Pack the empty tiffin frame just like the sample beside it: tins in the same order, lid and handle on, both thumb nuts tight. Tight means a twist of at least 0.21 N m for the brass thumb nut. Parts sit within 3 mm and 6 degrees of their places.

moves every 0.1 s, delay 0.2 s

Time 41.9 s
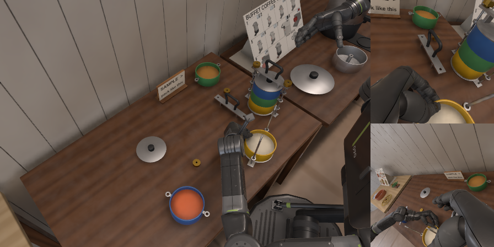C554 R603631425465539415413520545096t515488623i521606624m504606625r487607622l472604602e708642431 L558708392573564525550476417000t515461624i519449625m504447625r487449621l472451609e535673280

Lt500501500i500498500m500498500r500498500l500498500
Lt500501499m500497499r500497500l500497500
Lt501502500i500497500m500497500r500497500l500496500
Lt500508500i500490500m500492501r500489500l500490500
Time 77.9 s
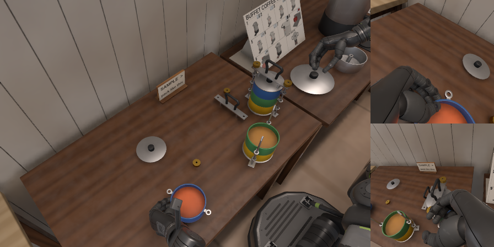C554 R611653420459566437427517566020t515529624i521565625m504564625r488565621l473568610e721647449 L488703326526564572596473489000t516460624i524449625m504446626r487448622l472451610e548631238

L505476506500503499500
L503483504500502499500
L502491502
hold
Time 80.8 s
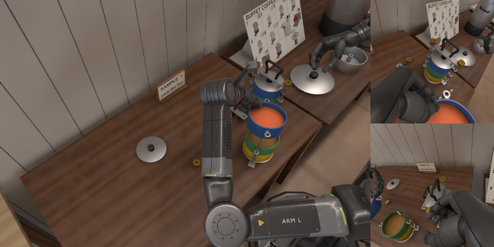C554 R611653420459565437427517566020t515529624i521565625m504564625r488565621l473568610e721647449 L559659390574566487506474404000t515460624i517448625m503447625r487451620l472451610e522654304

L509520506500504500500
L502520499
L500515498
L499507499r500501500
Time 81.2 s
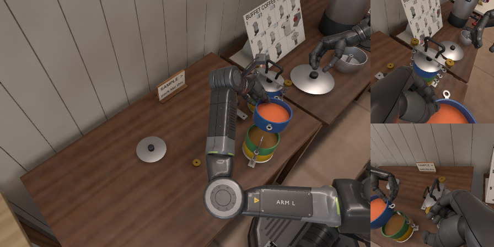C554 R611653421459565437427517566020t515529624i521565625m504564625r488565621l473568610e721648449 L566667396571566478494474404000t515460624i517448625m503447625r487451620l472451610e524658310

hold
L500498499
hold
hold
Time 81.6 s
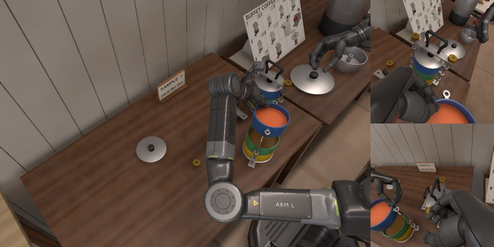C554 R611653421459565437427517566020t515529624i521565625m504564625r488565621l473568610e721648449 L566670396572566478494474403000t515460624i517448625m503447625r487451621l472451610e524659309

hold
Li503517492
L500498497
hold
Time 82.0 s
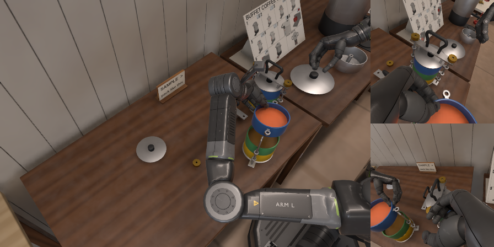C554 R611653421459565437427517566020t515529624i521565625m504564625r488565621l473568610e721648449 L566670396572566478495475403000t515460624i517448625m503447625r487451621l472451610e524659309

hold
hold
L501498499503505499500
L501498498507508497500
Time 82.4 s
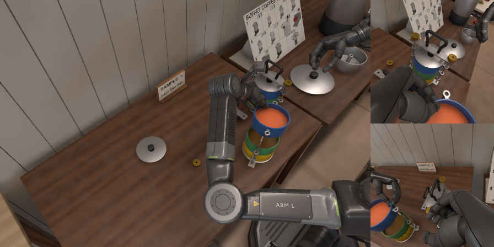C554 R611653421459565437427517566020t515529624i521565625m504564625r488565621l473568610e721648449 L565670396572566478495475403000t515460624i517448625m503447625r487451621l472451610e524659309

L501501498506506497500
L501504499503503498500
L501505499
L501505499
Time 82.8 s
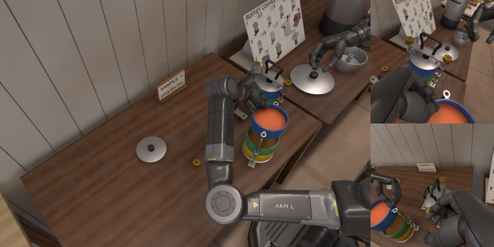C554 R611653421459565437427517566020t515529624i521565625m504564625r488565621l473568610e721648449 L566671395572566478486483403000t515460624i517448625m503447625r487451621l472451610e525662309

L500505499
L500505499
hold
hold
